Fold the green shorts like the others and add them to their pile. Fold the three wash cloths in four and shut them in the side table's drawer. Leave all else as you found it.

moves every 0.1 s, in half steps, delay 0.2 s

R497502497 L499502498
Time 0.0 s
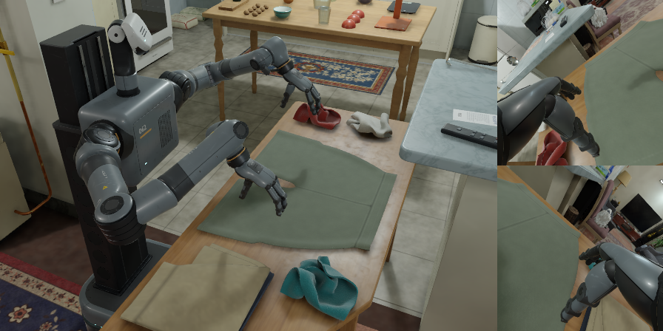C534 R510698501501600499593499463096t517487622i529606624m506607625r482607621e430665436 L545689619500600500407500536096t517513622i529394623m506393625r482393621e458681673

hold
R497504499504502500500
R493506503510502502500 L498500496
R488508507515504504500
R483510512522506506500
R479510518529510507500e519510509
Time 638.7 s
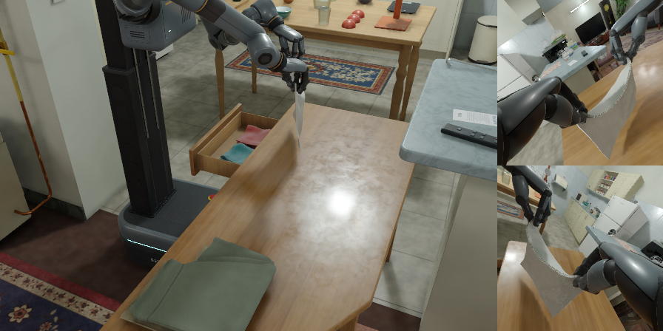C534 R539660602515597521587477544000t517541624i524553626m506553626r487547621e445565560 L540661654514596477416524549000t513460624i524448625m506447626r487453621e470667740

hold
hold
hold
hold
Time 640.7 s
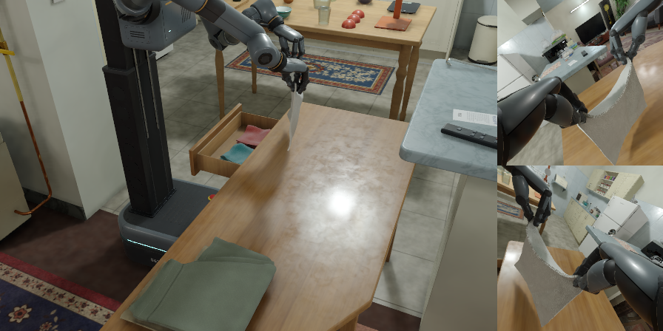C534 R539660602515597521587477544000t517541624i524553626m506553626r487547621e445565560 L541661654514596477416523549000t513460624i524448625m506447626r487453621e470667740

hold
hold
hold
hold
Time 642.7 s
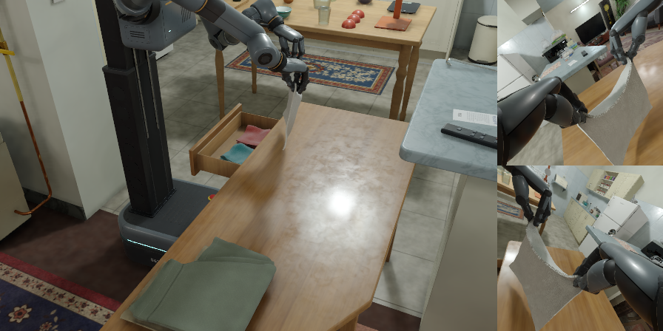C534 R539660602515597521587477544000t517541624i524553626m506553626r487547621e445565560 L541661654514596477416523549000t513460624i524448625m506447626r487453621e470667740

hold
hold
hold
hold
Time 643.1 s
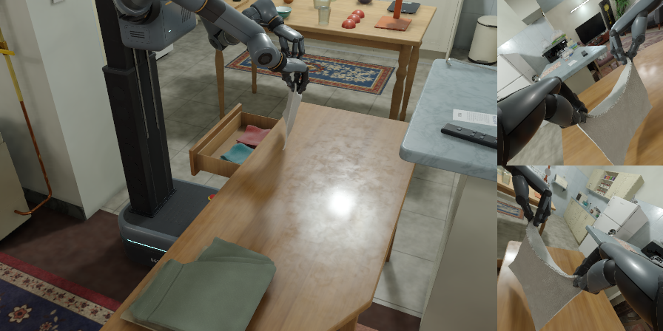C534 R539660602515597521587477544000t517541624i524553626m506553626r487547621e445565560 L541661654514596477416523549000t513460624i524448625m506447626r487453621e470667740

hold
hold
hold
hold
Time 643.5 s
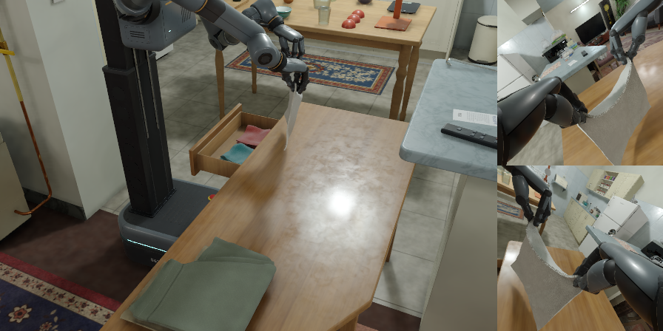C534 R539660602515597521587477544000t517541624i524553626m506553626r487547621e445565560 L541661654514596477416523549000t513460624i524448625m506447626r487453621e470667740

hold
hold
R501504502 L502504504
R503510501499500498500 L503508503499500498500
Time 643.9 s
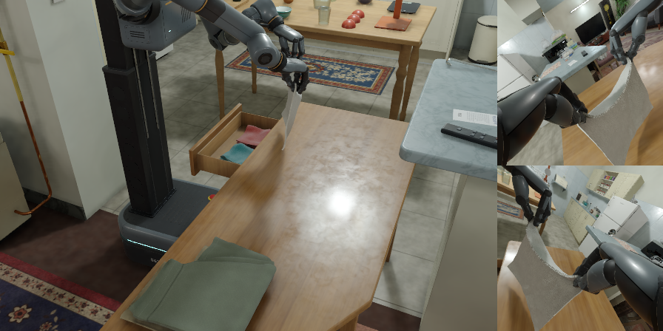C534 R539660602515597521587477544000t517541624i524553626m506553626r487547621e445565560 L541661654514596477416523549000t513460624i524448625m506447626r487453621e470667740

R507514501 L508514503501500497500
R512518501499500498500 L510518502501500497500
R515520500500498496500 L514520503500500496500
R517522499500498496500 L519522503500500496500
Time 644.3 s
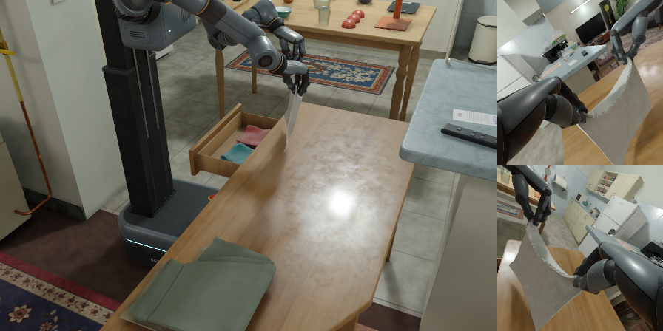C534 R540662601516596521587476544000t517541624i524553626m506553626r487547621e446566560 L542663654515596478417524549000t513460624i524448625m506447626r487453621e470667741

R522522499499500494500 L523522503499500494500
R528522503499500494500 L529522502499500494500
R532522503499500492500 L533522501499500494500
R534522503499500492500 L535522500499500492500
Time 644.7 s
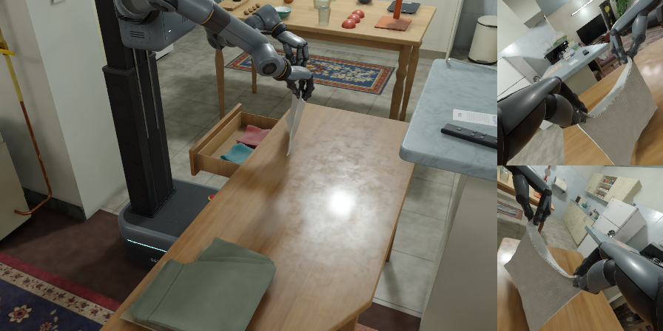C534 R545667601520596521585472544000t517541624i524553626m506553626r487547621e450574559 L547668654519596478418528549000t513460624i524448625m506447626r487453621e469667742

R533522501499500492500 L533522501499500492500
R531524502499500492500 L530524500500500491500
R529526501499500494500 L529526501500500491500
R528526503501500493500 L529528501499500494500
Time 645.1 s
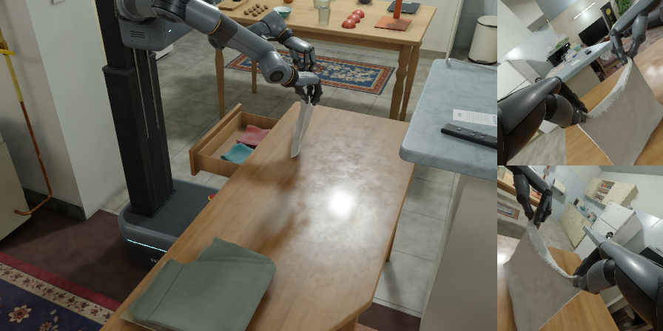C534 R553672601526595520584468545000t517541624i524553626m506553626r487547621e454581560 L554673654524595478419532550000t513460624i524448625m506447626r487453621e470667742

R527528501500500491500 L529528501499500494500
R529528501499500492500 L529528501499500492500
R529528501499500492500 L529528501499500492500
R528528503499500492500 L527530501499500492500
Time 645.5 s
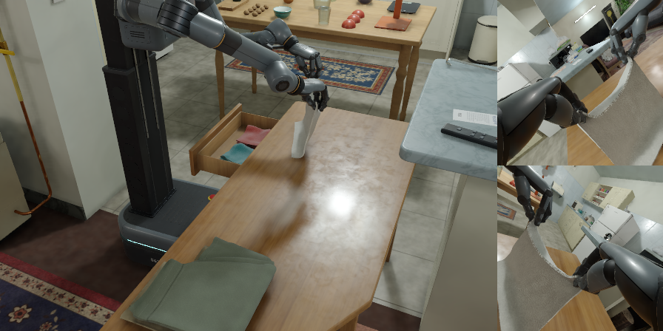C534 R558677601530593521582464545000t517541624i524553626m506553626r487547621e455589559 L560678653528593478421536550000t513460624i524448625m506447626r487453621e470667741

R526528504499500494500 L527528501499500492500
R526526504501502493500 L527528501499500494500
R525528502501502493500 L527526501499500494500
R525526502499500494500 L524526500
